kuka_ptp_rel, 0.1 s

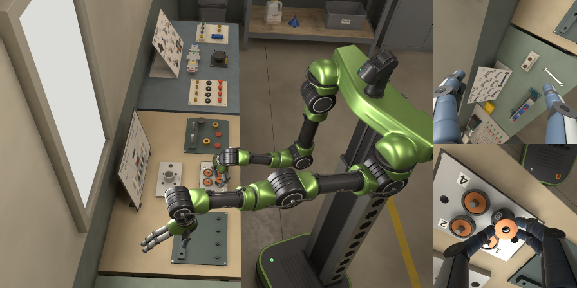R joints 11 -5 109 -33 -84 -121, 441 -348 922, -1 3 -100, -30 95 3, 31, tips 0 -24 145, 12 24 147, -12 24 147. L joints -4 92 12 3 -115 4, 845 159 1351, 49 -4 -87, -87 -1 -49, 126, tips 0 75 145, 12 -74 147, -12 -74 147. Torso joints 737. Base. Camera 972 828 2561, -27 -63 -73, -93 35 4

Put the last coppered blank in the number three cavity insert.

R: PTP_REL {A1 0.14, A2 0.00, A3 -0.18, A4 0.04, A5 0.23, A6 -0.01}
R: GRIP(16.5)
